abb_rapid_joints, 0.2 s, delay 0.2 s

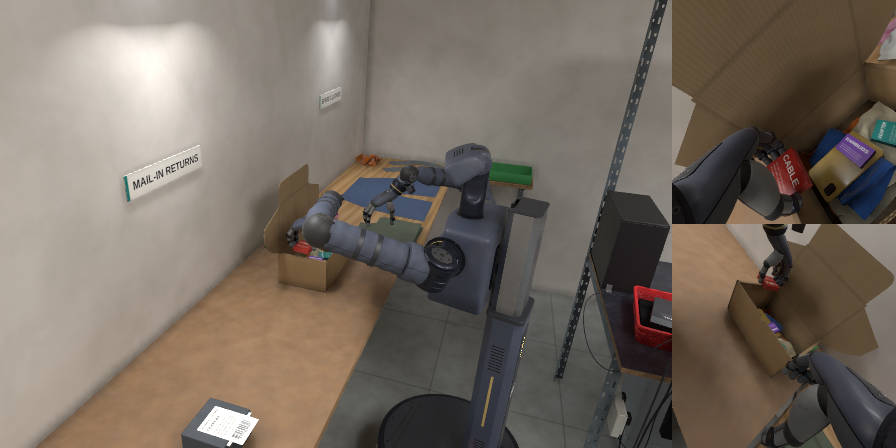R joints 94 74 -81 124 90 -63 13, 460 -235 963, 1 1 -100, 78 63 1, 80, tips 15 -1 124, 21 94 125, 3 94 125, -13 95 122, -28 96 107. L joints 111 31 -106 102 69 -73 80, 592 94 961, 2 0 -100, -100 -8 -2, 55, tips 15 -12 125, 21 -82 125, 4 -82 125, -13 -82 122, -27 -78 109. Torso joints 590. Base. Camera -299 1369 1742, 47 -78 -41, -85 -52 3
T_ROB_R: MoveAbsJ [93.9,74.4,-81.1,124.2,90.3,-62.9,12.7], vmax, fine, tool0;
T_ROB_R: g_MoveTo 79.8;
T_ROB_R: Set_thumb [14.7,-0.9,124.3];
T_ROB_R: Set_index [20.9,93.9,125.2];
T_ROB_R: Set_middle [3.5,93.8,125.3];
T_ROB_R: Set_ring [-12.6,94.9,121.5];
T_ROB_R: Set_little [-28.0,95.5,106.8];
T_ROB_L: MoveAbsJ [111.1,30.6,-105.6,101.5,69.1,-72.9,80.5], vmax, fine, tool0;
T_ROB_L: g_MoveTo 55.1;
T_ROB_L: Set_thumb [15.2,-11.9,124.5];
T_ROB_L: Set_index [20.9,-82.1,125.0];
T_ROB_L: Set_middle [3.7,-81.9,125.2];
T_ROB_L: Set_ring [-12.6,-81.7,121.6];
T_ROB_L: Set_little [-27.3,-78.3,109.3];
Set_torso [589.7];
Set_base [0.0,0.0,0.0];

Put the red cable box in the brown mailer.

T_ROB_R: MoveAbsJ [94.0,74.2,-81.0,124.3,90.3,-63.0,12.9], vmax, fine, tool0;
T_ROB_R: g_MoveTo 80.0;
T_ROB_R: Set_thumb [14.8,-1.2,124.3];
T_ROB_R: Set_index [20.8,94.1,125.2];
T_ROB_R: Set_middle [3.5,93.5,125.3];
T_ROB_R: Set_ring [-12.6,95.1,121.5];
T_ROB_R: Set_little [-27.5,96.2,106.3];
T_ROB_L: MoveAbsJ [107.6,22.2,-105.9,95.6,66.9,-74.5,86.8], vmax, fine, tool0;
T_ROB_L: g_MoveTo 40.5;
T_ROB_L: Set_thumb [13.3,-23.9,123.5];
T_ROB_L: Set_index [20.1,-76.1,125.0];
T_ROB_L: Set_middle [3.7,-77.2,124.3];
T_ROB_L: Set_ring [-11.7,-78.7,121.6];
T_ROB_L: Set_little [-27.2,-78.2,109.3];
Set_base [0.1,0.0,0.0];
